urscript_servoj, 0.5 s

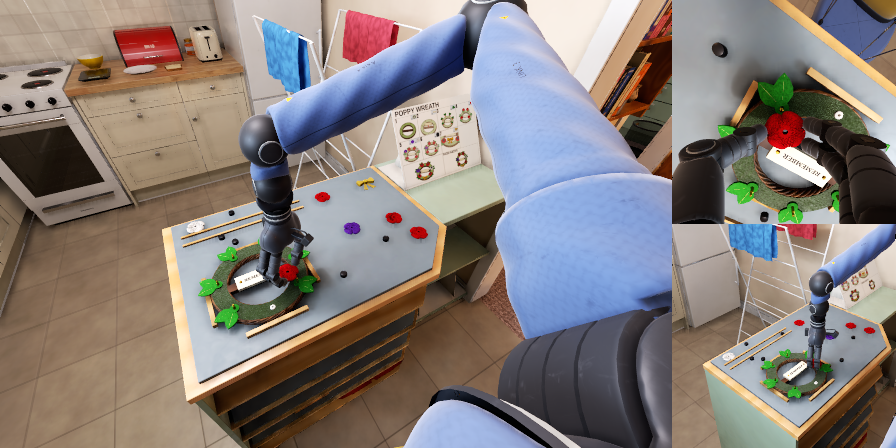R joints 108 38 -116 125 -70 3 56, 611 -163 85, 0 0 -100, -48 88 0, 45, tips 0 -34 176, 15 34 178, -15 34 178. Torso joints 661. Base. Camera 130 -45 682, 65 -35 -68, -48 -88 0
servoj([1.8800, 0.6603, -2.0289, 2.1817, -1.2163, 0.0458, 0.9735])
rq_move(179)
set_thumb([0.000, -0.034, 0.176])
set_index([0.015, 0.034, 0.178])
set_middle([-0.015, 0.034, 0.178])
set_torso([0.661])
set_base([0.000, 0.000, 0.0000])

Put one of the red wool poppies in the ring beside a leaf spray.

servoj([1.8796, 0.6809, -2.0324, 2.2054, -1.2191, 0.0344, 0.9750])
rq_move(204)
set_thumb([0.000, -0.023, 0.174])
set_index([0.015, 0.025, 0.176])
set_middle([-0.015, 0.026, 0.176])
set_base([0.000, 0.000, -0.0004])
